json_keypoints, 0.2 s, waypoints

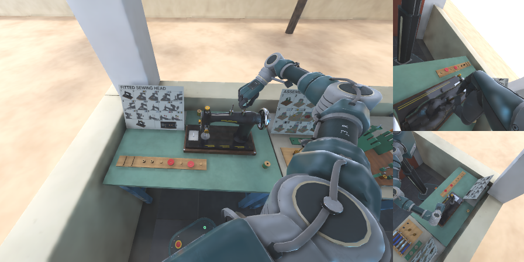R 461 -484 304, 0 7 -100, -1 100 7, 0, tips 18 36 106, 19 52 108, 6 45 62, -10 43 55, -22 42 51. Base. Head -27 53. Camera 119 -40 792, 53 -27 -80, -46 -89 0
{"arm": {"points": [460.4, -492.6, 423.4, 460.9, -494.3, 303.0, 460.8, -474.4, 304.4], "thumb": [18.4, 36.1, 105.9], "index": [19.0, 52.2, 107.7], "middle": [6.4, 45.2, 62.2], "ring": [-9.9, 42.8, 55.5], "little": [-21.9, 42.0, 50.7]}, "base": [0.0, 0.0, 0.000], "head": [-0.475, 0.926]}

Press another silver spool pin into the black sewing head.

{"arm": {"points": [460.1, -493.1, 421.5, 460.5, -494.9, 301.1, 460.4, -475.0, 302.5], "thumb": [19.4, 45.1, 102.9], "index": [21.0, 44.2, 102.7], "middle": [6.4, 44.9, 62.5], "ring": [-9.9, 42.8, 56.5], "little": [-21.4, 41.6, 51.1]}}
